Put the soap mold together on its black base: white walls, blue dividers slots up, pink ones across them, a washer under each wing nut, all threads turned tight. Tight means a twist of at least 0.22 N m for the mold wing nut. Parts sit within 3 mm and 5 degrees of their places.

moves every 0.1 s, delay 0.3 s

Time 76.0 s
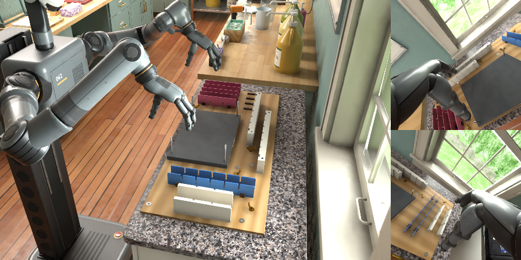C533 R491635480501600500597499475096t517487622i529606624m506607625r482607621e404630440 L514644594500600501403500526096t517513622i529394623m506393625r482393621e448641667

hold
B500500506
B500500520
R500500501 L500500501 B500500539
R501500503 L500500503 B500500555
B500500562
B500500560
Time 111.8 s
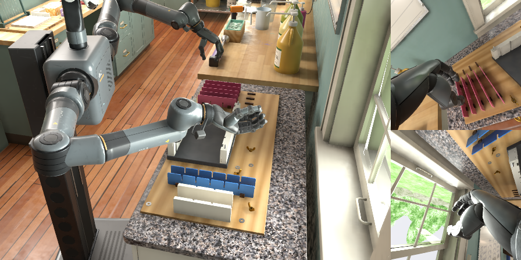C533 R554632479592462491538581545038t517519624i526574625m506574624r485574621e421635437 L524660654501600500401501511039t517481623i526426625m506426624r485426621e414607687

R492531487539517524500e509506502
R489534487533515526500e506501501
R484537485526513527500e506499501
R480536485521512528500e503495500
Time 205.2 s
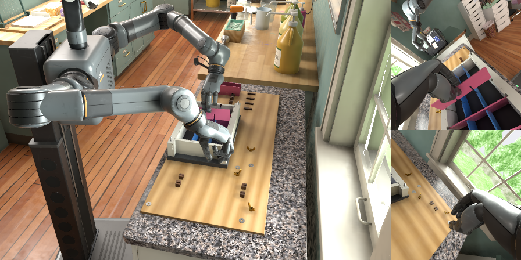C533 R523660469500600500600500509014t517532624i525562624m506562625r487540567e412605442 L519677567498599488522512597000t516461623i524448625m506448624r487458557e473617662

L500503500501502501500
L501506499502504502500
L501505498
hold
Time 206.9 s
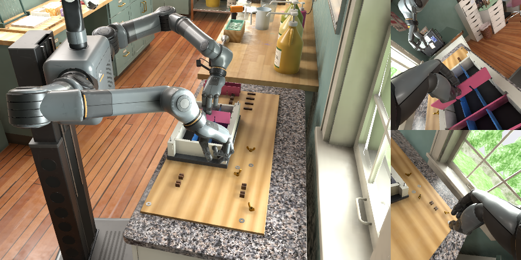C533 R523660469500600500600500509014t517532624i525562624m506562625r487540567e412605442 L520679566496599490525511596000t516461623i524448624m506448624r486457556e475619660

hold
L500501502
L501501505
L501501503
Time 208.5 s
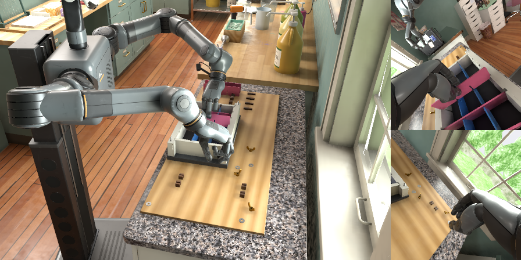C533 R523660469500600500600500509014t517532624i525562624m506562625r487540567e412605442 L520683566496599490525510596000t516461623i524448624m506448624r486457556e476621660

L500518500
L499516500499500500500
L499511500
L499508500
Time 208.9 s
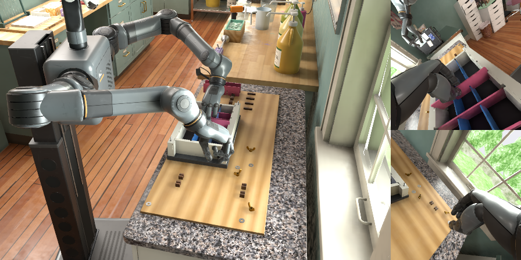C533 R523660469500600500600500509014t517532624i525562624m506562625r487540567e412605442 L520689566496599490525510596000t516461623i524448624m506448624r486457556e476623659

hold
hold
hold
Lt504475489i499514494m500511494
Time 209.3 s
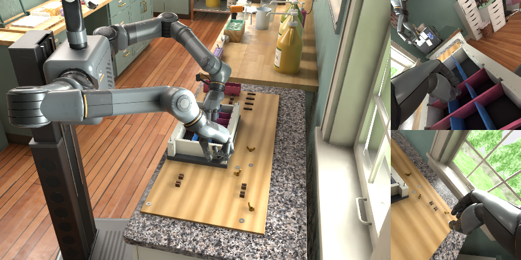C533 R523660469500600500600500509014t517532624i525562624m506562625r487540567e412605442 L519695566496599489525511596000t516461623i524448624m506448624r486457556e477626659

L500501500t501491497i500505498m500504498
L500500500t500501500i500499500m500499500
Lt500501500i500499500m500499500
L500499500t500501500i500498500m500498500
L500497500t500502500i500498500m500498500
L500485500t500505500i501493500m500493500r500501502
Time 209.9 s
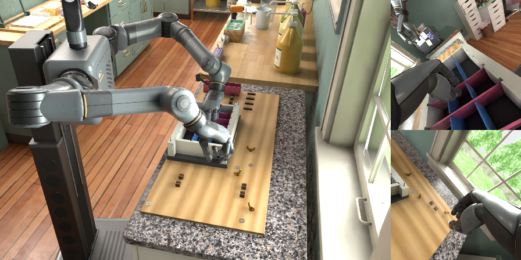C533 R523660469500600500600500509014t517532624i525562624m506562625r487540567e412605442 L519695566496599489525511596000t516463623i524447625m506447624r486457556e477626659

L500472501t500508500i501491500m500491500r500501505e497485502
L502461506t500505500r500503506
L503459514t500502500r500502506
L506472530r500501505
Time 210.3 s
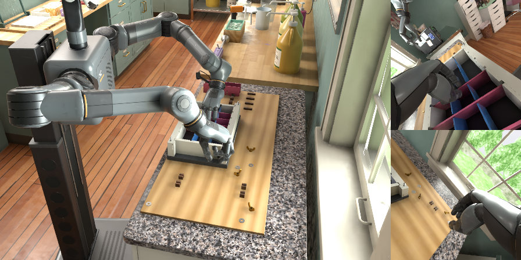C533 R523660469500600500600500509014t517532624i525562624m506562625r487540567e412605442 L520690566496599489525511596008t516467623i524442625m506442624r487458557e477625659

L510488544500499500500r500500504e484494519
L512498552
L512500552
L511501552
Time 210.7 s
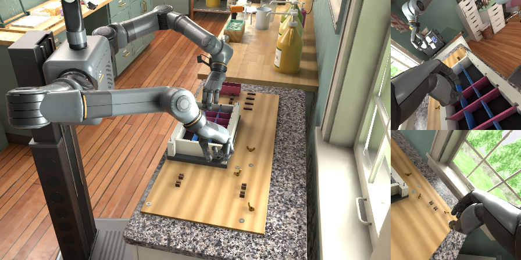C533 R523660469500600500600500509014t517532624i525562624m506562625r487540567e412605442 L521677575496599489525511596017t516470623i525437625m506437624r487460565e473619663

L511500551e486500513
L510500551501499500500e487497511
L511500550
L511501551
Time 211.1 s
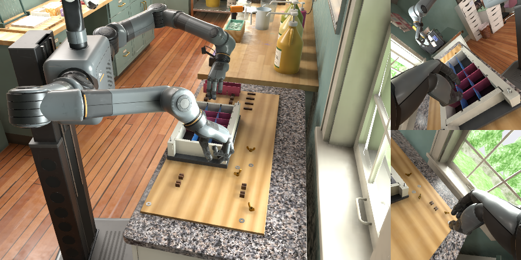C533 R523660469500600500600500509014t517532624i525562624m506562625r487540567e412605442 L526677598496599489524512596017t516470623i525436625m506437624r487460566e465619672

L511500552
L511500551
L511500551e498502501
L511500550500499500500e500501499
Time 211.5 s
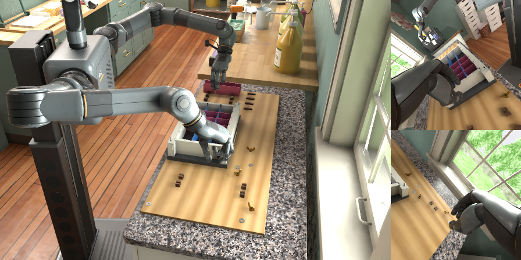C533 R523660469500600500600500509014t517532624i525562624m506562625r487540567e412605442 L530676619497599489523511597017t516470623i525436625m506437624r487460566e460619676

L511500551e504503497
L510502551e508505494
L510506548
L508522535
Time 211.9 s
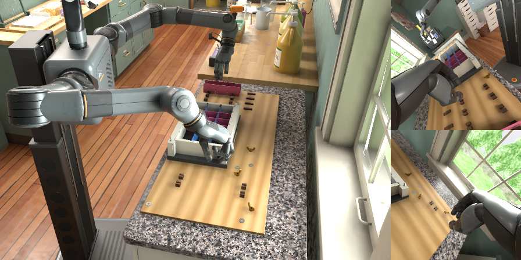C533 R523660469500600500600500509014t517532624i525562624m506562625r487540567e412605442 L535676642497599488523512597017t516470623i525436625m506437624r487460566e459621677

L504537520
L501538508
L500528502501500499500
L500514499
